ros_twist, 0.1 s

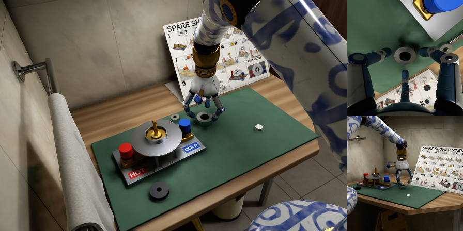R 596 -68 52, 1 0 -100, 98 22 0, 65, tips 0 -41 143, 35 20 143, -35 20 143. Camera 76 300 566, 69 -34 -64, -48 -87 -6

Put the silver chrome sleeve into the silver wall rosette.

twist: {linear: {x: 0.010, y: -0.012, z: -0.035}, angular: {x: 0.00, y: 0.00, z: 0.00}}
gripper: {position: 0.066}
thumb: {thumb_x: 0.000, thumb_y: 0.000, thumb_z: 0.000}
index: {index_x: 0.000, index_y: 0.000, index_z: 0.000}
middle: {middle_x: 0.000, middle_y: 0.000, middle_z: 0.000}
